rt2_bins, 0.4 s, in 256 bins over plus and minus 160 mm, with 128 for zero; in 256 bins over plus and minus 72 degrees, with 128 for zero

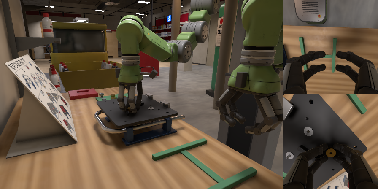R 583 0 87, 0 0 -100, 71 71 0, 14, tips 18 -15 146, 18 15 147, -18 14 147, -18 -15 146. L 433 311 112, 0 0 -100, -1 100 0, 24, tips 18 20 131, 18 -20 131, -18 -20 131, -18 20 130. Base. Camera 818 536 302, -44 -85 -28, -89 46 0

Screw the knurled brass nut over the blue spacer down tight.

0 128 128 127 128 128 218 230 128 128 128 128 128 128 128 128 128 128 128 128 128 128 128 128 128 128 206 128 128 128 128 128 128 128 128 128 128 128 128 128 128 128
